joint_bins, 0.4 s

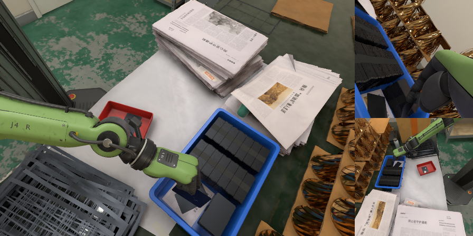R joints -3 49 73 -22 36, 503 -603 849, 29 -43 -86, 89 -21 40, 0, tips 7 52 118, 19 41 120, 6 45 63, -10 43 56. Torso joints 743. Camera 424 -678 1312, 15 49 -86, 98 -16 7

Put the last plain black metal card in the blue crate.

140 113 98 151 98 1 128 128 128 128 128 128 128 128 128 128 128 128 128
